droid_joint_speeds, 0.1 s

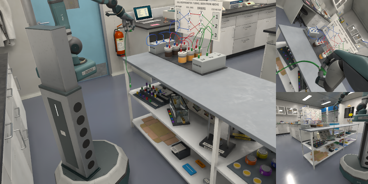R joints 25 -14 129 26 -17, 429 -170 1129, -4 -18 -98, 98 -20 0, 2, tips 18 34 106, 19 57 108, 6 45 63. Torso joints 632. Base. Camera -797 -1131 1437, 71 55 -44, 58 -81 -8

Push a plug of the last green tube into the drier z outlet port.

[0.00, 0.01, 0.01, -0.01, 0.00, 1.00, 0.000, 0.000, 0.000, 0.000, 0.000, 0.000, 0.000, 0.000, 0.000, 0.095, 0.000, 0.000, 0.00]
